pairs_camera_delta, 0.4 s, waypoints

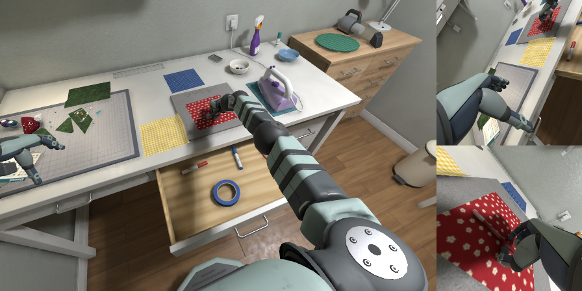R -21 -151 892, -9 50 86, -37 -82 44, 8, tips 15 25 90, 15 54 91, 5 36 62, -9 34 56. L -417 42 448, 1 62 79, 3 79 -62, 81, tips 13 10 103, 18 -89 104, 3 -89 105, -11 -90 102. Base. Head -22 52. Camera 744, 0 -61 -79

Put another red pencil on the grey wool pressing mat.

R: position x=+3 y=-14 z=-28 rotation rx=-0.5 ry=-0.7 rz=-1.9 grip=+1 thumb thumb_x=+0 thumb_y=-1 thumb_z=+0 index index_x=+0 index_y=+1 index_z=+0 middle middle_x=+0 middle_y=+0 middle_z=+0 ring ring_x=+0 ring_y=+0 ring_z=+0 | L: position x=+0 y=+0 z=+0 | base forward=+0 left=+0 turn_left=+0.0
